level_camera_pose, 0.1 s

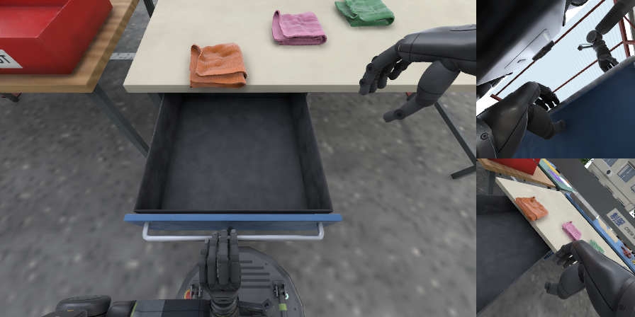R 232 223 227, -3 100 8, -35 -9 93, 43, tips 15 18 124, 21 76 125, 4 76 126, -13 76 122, -28 78 109. L -16 413 40, 0 -24 97, 0 97 24, 35, tips 15 -22 124, 21 -72 126, 4 -72 125, -13 -73 122, -28 -74 109. Base. Head 0 45. Camera 1151, 0 88 47, 100 0 0
R558556307497600508465491593043t500500500i500500500m500500500r500500500l500500500 L496603260500476597500597524035t500500500i500500500m500500500r500500500l500500500 B500500500 E500500

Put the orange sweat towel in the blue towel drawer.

R558556307497600508465492593044i500501500l500499500 L496603259500477597500597523035t500499500r500499500
